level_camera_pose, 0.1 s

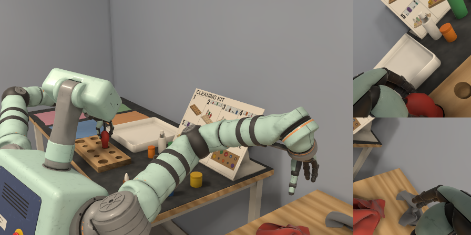R 309 428 767, 0 100 0, 70 0 72, 81, tips 13 -10 103, 18 89 104, 3 90 105. L -319 576 1468, 0 100 0, -79 0 -61, 32, tips 13 -16 104, 17 -60 105, 4 -60 105. Base. Camera 1461, 0 32 95, 100 0 0
R577607442500600500570500572081t500500500i500500500m500500500 L420644617500600500421500439032t500500500i500500500m500500500 B500500500

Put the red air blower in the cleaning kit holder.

L420645617500600500421500439017t501484497i500510498m500505499
